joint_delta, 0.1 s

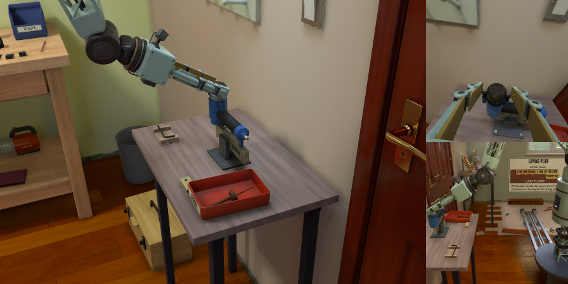R joints -32 53 104 -137 41 -18, 975 411 206, 87 1 -50, 1 -100 0, 84. Torso joints 164. Base. Camera 538 -681 672, 32 81 -48, 92 -38 -3

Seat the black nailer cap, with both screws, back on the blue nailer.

R500503498499500501492 B500500500
